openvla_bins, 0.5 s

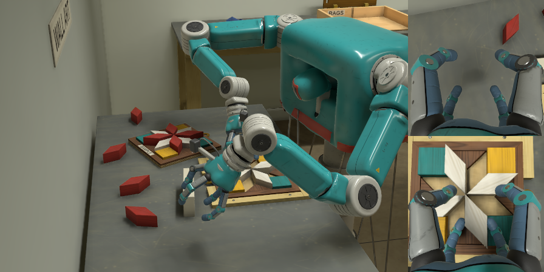R 113 66 1542, 11 98 -18, -78 19 60, 65, tips 0 -45 123, 45 0 123, 0 33 123, -33 0 123. L -18 144 1181, -62 69 37, -51 -71 48, 75, tips 0 45 123, 44 0 123, 0 -44 123, -44 0 123. Base. Camera 759, -2 -91 -42

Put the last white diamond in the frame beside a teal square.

126 130 130 128 128 128 101 128 128 128 128 128 128 128 128 128 128 128 128 128 128 128 128 128 128 154 128 128 128 128 128 128 128 128 128 128 128 128 128 128 128
